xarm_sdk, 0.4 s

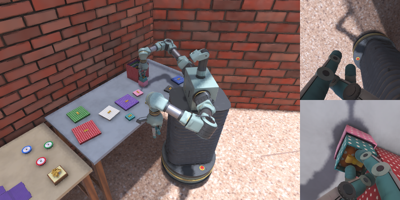R 416 -410 929, 1 -2 -100, 62 -78 2, 31, tips 0 34 130, 16 9 154, -16 10 155. L 402 421 1085, 0 0 -100, 69 -72 0, 32, tips 0 -34 130, 16 -14 157, -15 -7 155. Base. Camera 487 1148 1936, -6 -76 -64, -100 9 -1
right.set_servo_cartesian([415.9, -410.4, 929.1, 178.9, 0.5, 38.6])
right.set_gripper_position(187)
right.move_thumb(0.0, 33.7, 129.6)
right.move_index(16.1, 8.7, 154.4)
right.move_middle(-16.1, 10.0, 154.5)
left.set_servo_cartesian([402.3, 421.4, 1085.2, -179.9, 0.0, 44.0])
left.set_gripper_position(191)
left.move_thumb(0.0, -33.6, 130.0)
left.move_index(16.4, -14.4, 156.6)
left.move_middle(-14.7, -7.4, 155.4)
base.move(0.0, 0.0, 0.0)

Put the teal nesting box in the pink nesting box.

right.set_servo_cartesian([415.7, -410.2, 886.1, 178.7, 0.1, 40.2])
right.set_gripper_position(299)
right.move_thumb(0.0, 33.2, 129.6)
right.move_index(31.2, 9.6, 156.6)
right.move_middle(-31.2, 11.9, 156.8)
left.set_servo_cartesian([402.4, 421.2, 1085.2, -179.9, 0.0, 44.0])
left.set_gripper_position(194)
left.move_thumb(0.0, -33.3, 130.1)
left.move_index(16.5, -14.4, 156.8)
left.move_middle(-15.0, -7.8, 155.3)
base.move(0.1, 0.0, 0.0)
